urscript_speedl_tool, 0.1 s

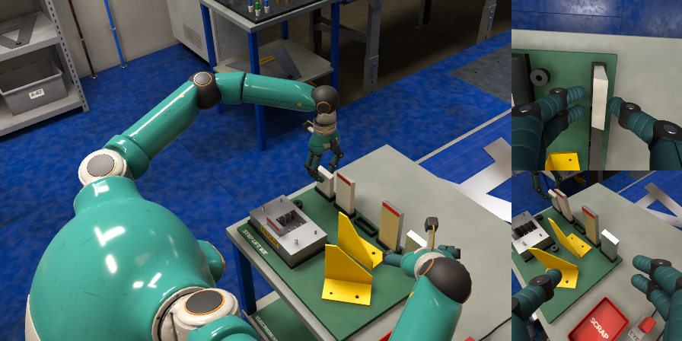R 242 782 657, 8 64 76, 99 0 -11, 76, tips 0 -47 145, 12 47 147, -12 46 147. L 111 938 1097, 0 100 1, 84 -1 55, 24, tips 0 21 146, 12 -20 147, -12 -20 147. Base. Camera 1038, -5 64 77, 100 8 0

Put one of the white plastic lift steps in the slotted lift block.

speedl(in_tool([0.000, 0.000, 0.000, 0.00, 0.00, 0.00]), a=5) # right
rq_move(100) # right
set_thumb([0.000, 0.000, 0.000]) # right
set_index([0.000, 0.000, 0.000]) # right
set_middle([0.000, 0.000, 0.000]) # right
speedl(in_tool([0.005, 0.009, 0.005, 0.04, 0.00, 0.00]), a=5) # left
rq_move(207) # left
set_thumb([0.000, 0.000, 0.000]) # left
set_index([0.000, 0.000, 0.000]) # left
set_middle([0.000, 0.000, 0.000]) # left
set_base([0.000, 0.000, 0.00])
